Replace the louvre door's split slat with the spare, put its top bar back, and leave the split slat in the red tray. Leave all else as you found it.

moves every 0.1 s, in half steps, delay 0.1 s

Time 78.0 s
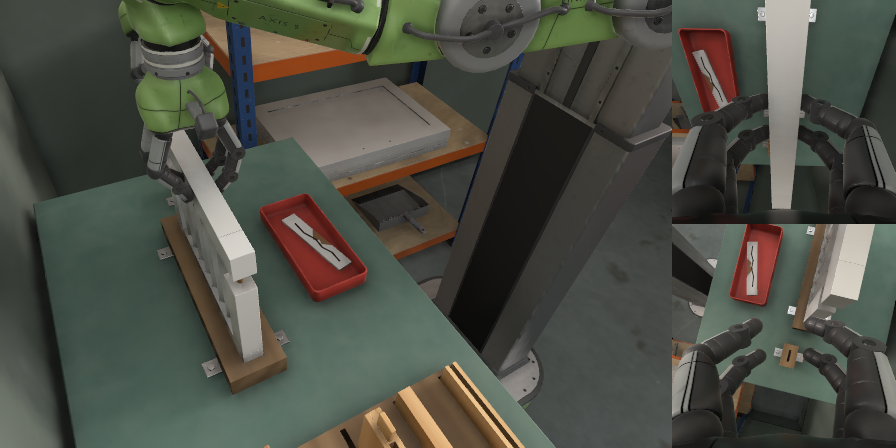C544 R446595417535586464429500430040t518472647i518528646m482528647r482472647e500534453 L462597365501600501413501450023t518519646i518481646m482480646r482519646e538543372

L503502498497498502500
L505502496
L505502496
L505506496
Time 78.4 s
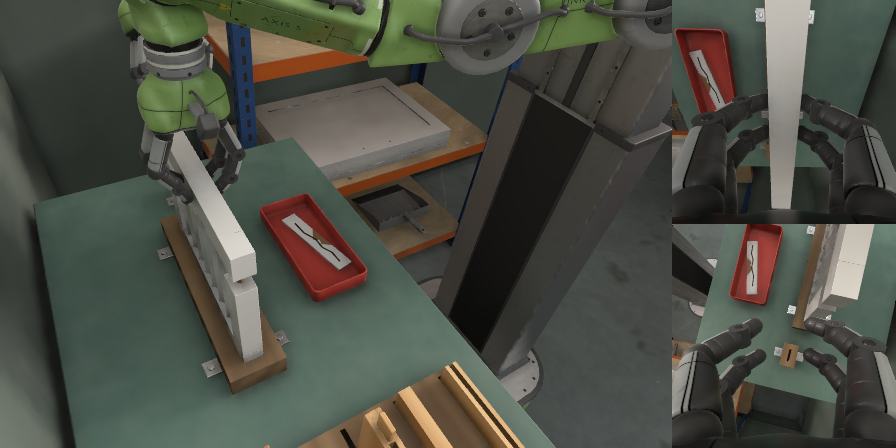C544 R446595417536586464429500430040t518472647i518528646m482528647r482472647e500534453 L461598365500600499414499450023t518519646i518480646m482480646r482519646e539544372

L504510499
L504512499
L504516499i500515495m500514495
L503520498
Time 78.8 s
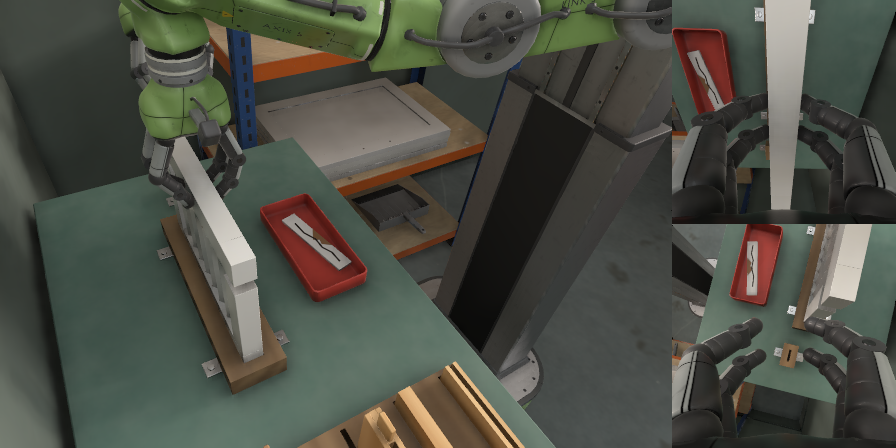C544 R446595417535586464429500430040t518472647i518528646m482528647r482472647e500534453 L462600365500600499414499450023t518519646i518480646m482480646r482519645e539545372

L503516498
L504508499
hold
hold
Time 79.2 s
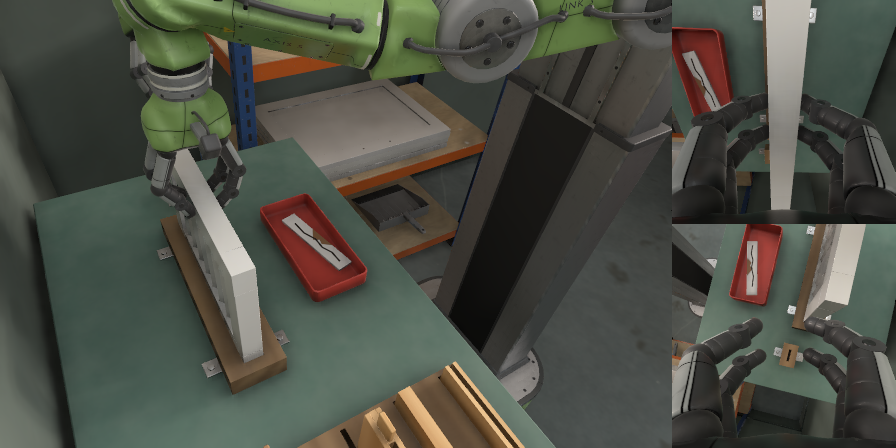C544 R446595417535586464429500430040t518472647i518528646m482528647r482472647e500534453 L461603365500600499414499450023t518519646i518480646m482480646r482519645e539546372

hold
L503502498t500492497i500512496m500511496r500489496
Lt500497499i500504499m500504499r500496499
Lt500501500i500499500m500499500r500501500
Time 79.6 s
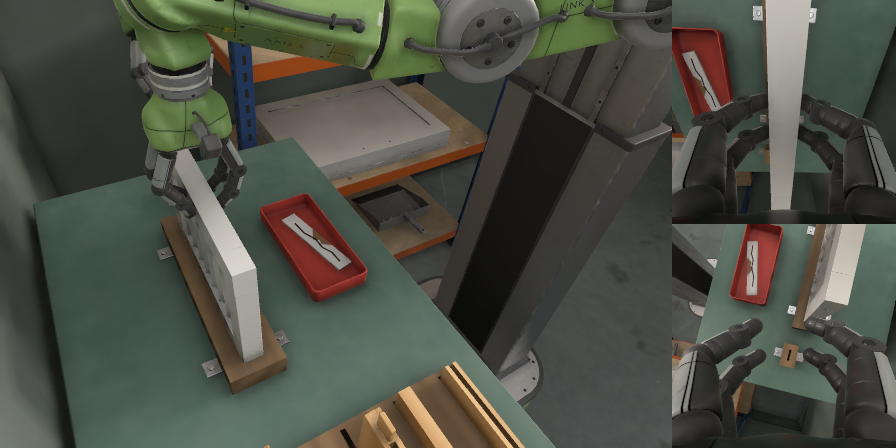C544 R446595417535586464429500430040t518472647i518528646m482528647r482472647e500534453 L461603365500600499414499450023t518519646i518480646m482480645r482519645e539546372

Lt500501500m500499500r500501500
Lt500502500i500498500m500498500r500502500
L504500499t500502500i500498500m500498500r500502500
Lt500505500i500495500m500495500r500505500
hold
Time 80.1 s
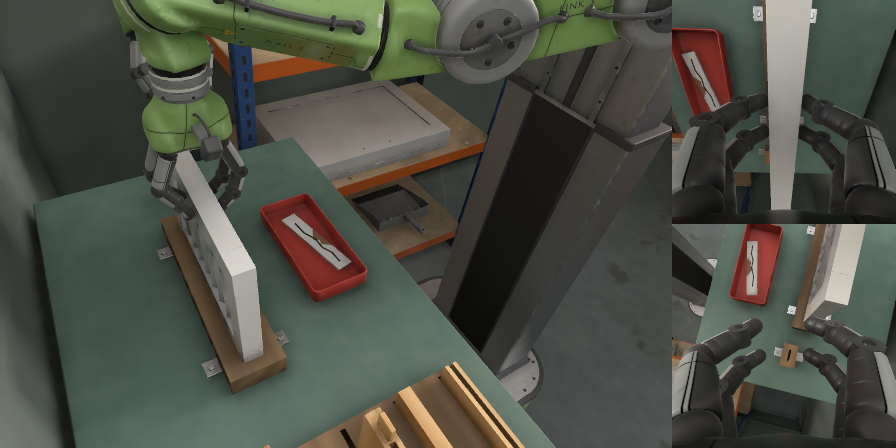C544 R446595417535586464429500430040t518472647i518528646m482528647r482472647e500534453 L462604365500600499414499450028t518522646i518478646m482478646r482522646e539546372

Lm500497501r500504501
Li500498501
L504492499t500503500i500496501m500497501r500504501
L507462500t500509500i500491500m500491500r500509500
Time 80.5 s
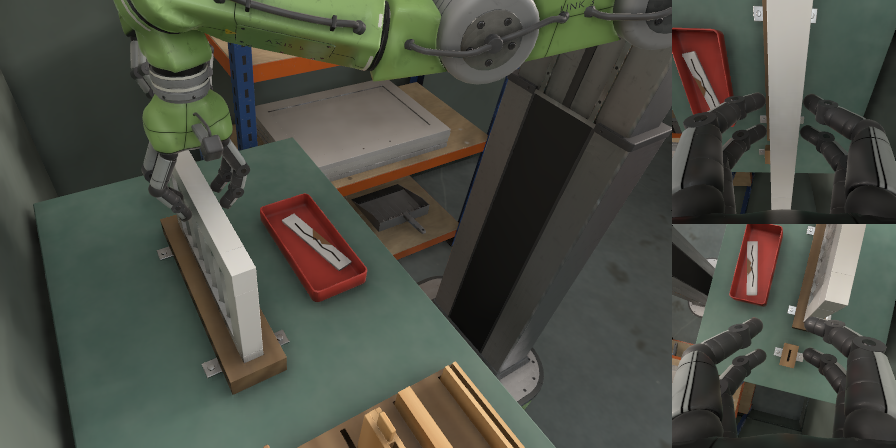C544 R446595417535586464429500430040t518472647i518528646m482528647r482472647e500534453 L462604365500600499414499450036t518526646i518474646m482474646r482527646e539546372

L517434500t500514500i500486500m500486500r500514500
L545430503t500514500i500486500m500486500r500514500
R504496499 L575442506t500509500
L582456506
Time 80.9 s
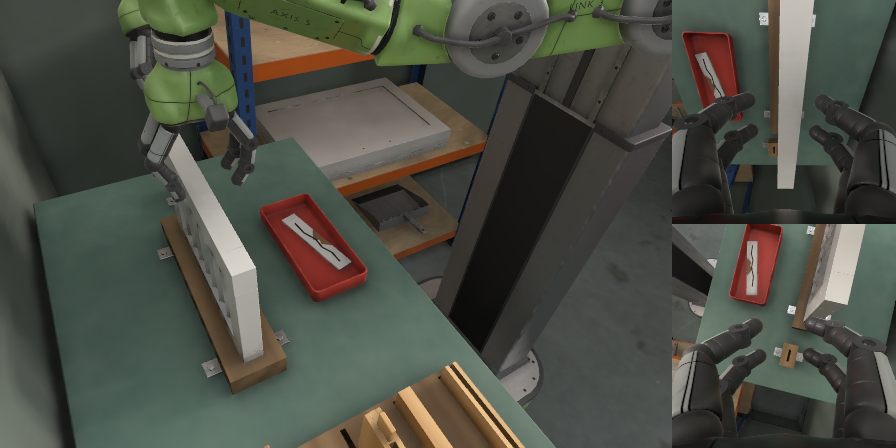C544 R446595417536586464429500430040t518472647i518528646m482528647r482472647e500534453 L466593365499600499414499450061t518539647i518462647m482462647r482538647e543545373

L571466504
L542482503
hold
hold
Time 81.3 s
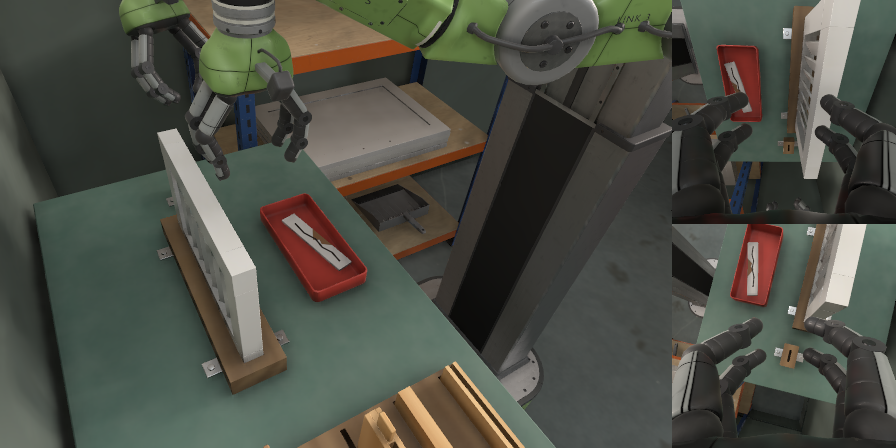C544 R446595417535586464429500430040t518472647i518528646m482528647r482472647e500534453 L479586366498600499414498450070t518543647i518457647m482458647r482543647e554546374

hold
hold
hold
L509496498
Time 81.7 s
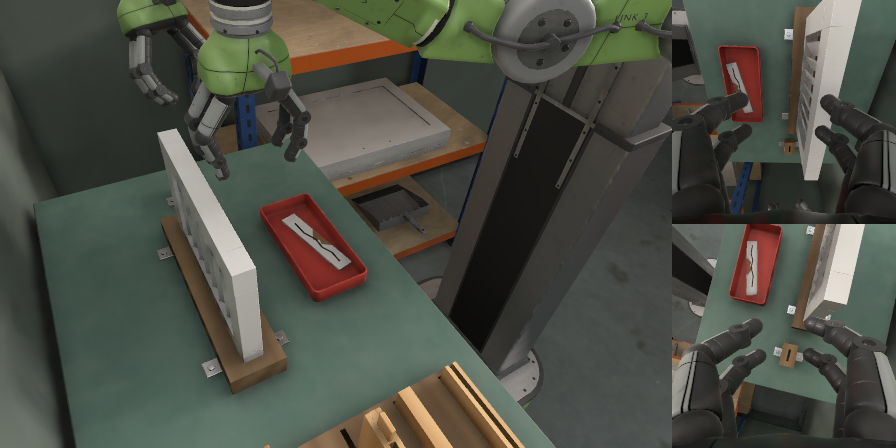C544 R445595417536586464429500430040t518472647i518528646m482528647r482472647e500534453 L479586366500600499414499450070t518543647i518457647m482458647r482543647e553546374

L509496498
hold
hold
hold
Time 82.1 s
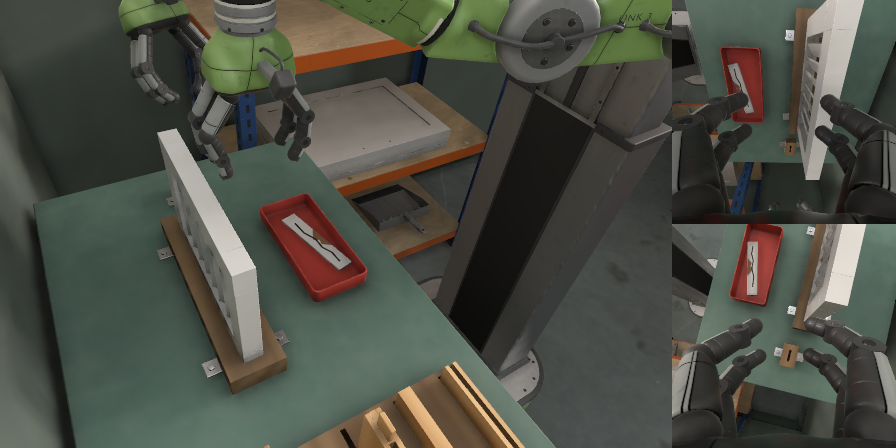C544 R446595417535586464429500430040t518472647i518528646m482528647r482472647e500534453 L480586366500600499414499450070t518543647i518457647m482458647r482543647e554546374

hold
hold
hold
hold
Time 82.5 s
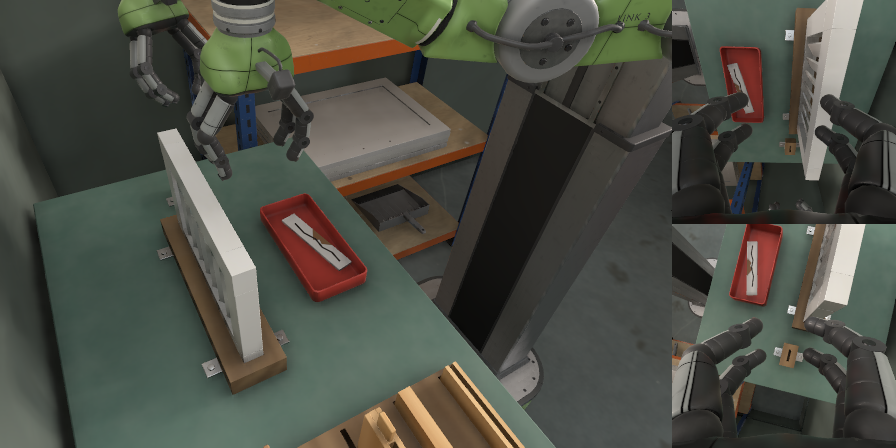C544 R446595417535586464429500430040t518472647i518528646m482528647r482472647e500534453 L479586366500600499414499450070t518543647i518457647m482458647r482543647e554546374

hold
hold
hold
hold
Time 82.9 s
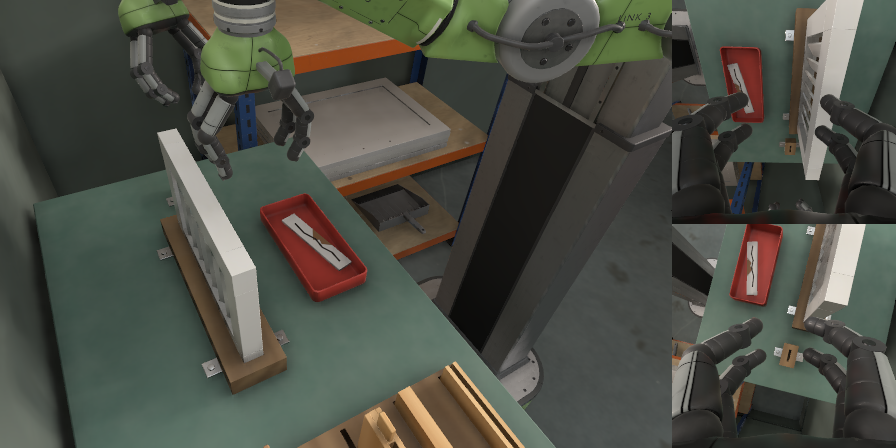C544 R446595417535586464429500430040t518472647i518528646m482528647r482472647e500534453 L480586366500600499414499450070t518543647i518457647m482458647r482543647e554546374

hold
hold
hold
hold
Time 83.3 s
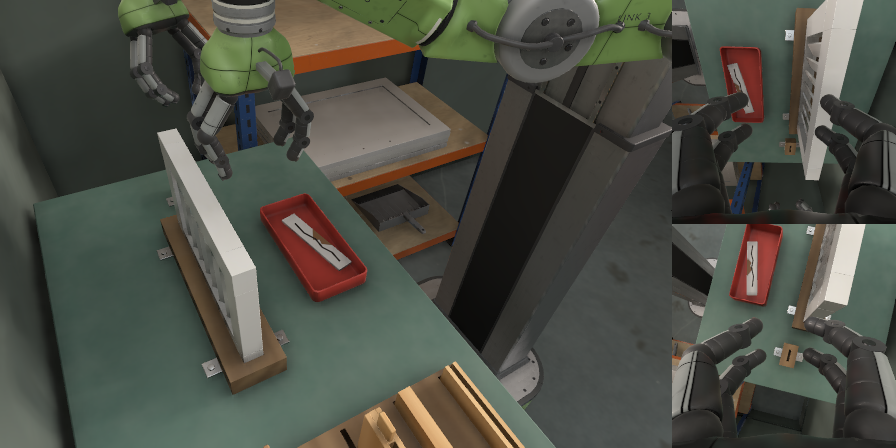C544 R446595417535586464429500430040t518472647i518528646m482528647r482472647e500534453 L479586366500600499414499450070t518543647i518457647m482458647r482543647e554546374

done
